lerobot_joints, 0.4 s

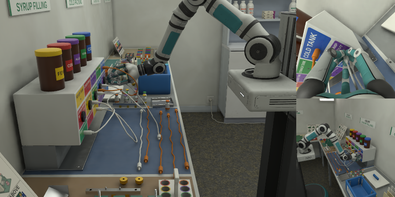R joints 35 46 106 -50 -56 -140, 718 -266 979, 97 10 -24, -26 30 -92, 8, tips 0 -10 145, 10 -4 146, 9 9 146, -8 11 146, -11 -4 146. Torso joints 697. Base. Camera 496 1192 1375, 2 -94 -33, -100 -2 -2
{"j1.pos": 35.0, "j2.pos": 46.3, "j3.pos": 105.8, "j4.pos": -49.7, "j5.pos": -56.2, "j6.pos": -139.7, "grip.pos": 5, "thumb_x.pos": 0.0, "thumb_y.pos": -10.2, "thumb_z.pos": 145.4, "index_x.pos": 10.2, "index_y.pos": -3.6, "index_z.pos": 146.0, "middle_x.pos": 8.5, "middle_y.pos": 9.1, "middle_z.pos": 146.2, "ring_x.pos": -8.1, "ring_y.pos": 11.3, "ring_z.pos": 146.0, "little_x.pos": -11.3, "little_y.pos": -3.9, "little_z.pos": 146.5, "t1.pos": 697.1, "forward.pos": 0.0, "left.pos": 0.0, "turn_left.pos": 0.0}

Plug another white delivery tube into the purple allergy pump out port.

{"j1.pos": 34.3, "j2.pos": 47.1, "j3.pos": 104.1, "j4.pos": -49.4, "j5.pos": -55.3, "j6.pos": -139.2, "grip.pos": 14, "thumb_x.pos": 1.0, "thumb_y.pos": 12.9, "thumb_z.pos": 128.4, "index_x.pos": -21.7, "index_y.pos": 7.6, "index_z.pos": 118.0, "middle_x.pos": -13.8, "middle_y.pos": -19.5, "middle_z.pos": 117.3, "ring_x.pos": 12.7, "ring_y.pos": -16.7, "ring_z.pos": 118.6, "little_x.pos": 22.6, "little_y.pos": 8.0, "little_z.pos": 117.1, "t1.pos": 697.1, "forward.pos": -0.2, "left.pos": 0.0, "turn_left.pos": 0.0}
